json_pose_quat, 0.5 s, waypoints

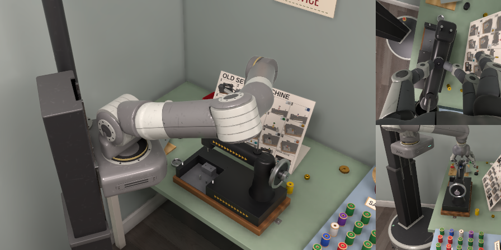R 444 103 295, -21 27 -94, 77 64 2, 20, tips 0 -22 175, 30 94 176, 0 22 177, -30 95 176. Base. Camera -83 -1069 1321, 24 75 -62, 95 -32 -2
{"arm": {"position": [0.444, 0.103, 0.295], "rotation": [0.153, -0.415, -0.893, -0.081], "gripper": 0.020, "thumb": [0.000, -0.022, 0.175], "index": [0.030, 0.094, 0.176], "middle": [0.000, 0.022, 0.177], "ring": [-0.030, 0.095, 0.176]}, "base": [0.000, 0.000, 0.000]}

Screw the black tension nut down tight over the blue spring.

{"arm": {"position": [0.446, 0.102, 0.295], "rotation": [0.155, -0.413, -0.894, -0.080], "gripper": 0.004, "thumb": [0.000, 0.003, 0.163], "middle": [0.000, -0.018, 0.157]}}
